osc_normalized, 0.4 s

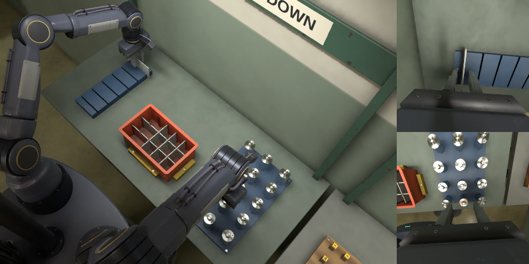R 378 -293 181, 0 0 -100, 0 -100 0, 50. L 599 317 59, 0 0 -100, -100 0 0, 26. Base. Camera 79 -458 1138, 37 32 -87, 69 -72 3

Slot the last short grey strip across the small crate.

[0.000, 0.000, 0.000, 0.000, 0.000, 0.000, 0.09, 0.000, -0.002, -0.051, 0.000, 0.000, 0.000, 0.53, 0.000, 0.000, 0.000]
